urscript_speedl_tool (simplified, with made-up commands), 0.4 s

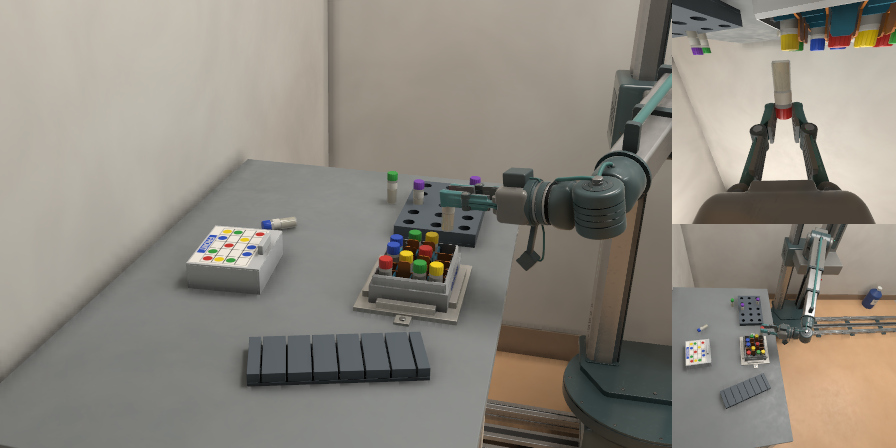R 183 487 1176, -80 16 58, -58 0 -81, 19. Base. Camera 635, 0 41 91, 100 0 0

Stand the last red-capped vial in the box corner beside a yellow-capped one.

speedl(in_tool([0.062, -0.001, 0.004, 0.00, -0.04, 0.02]), a=5)
rq_move(220)
set_base([0.000, 0.000, 0.000])
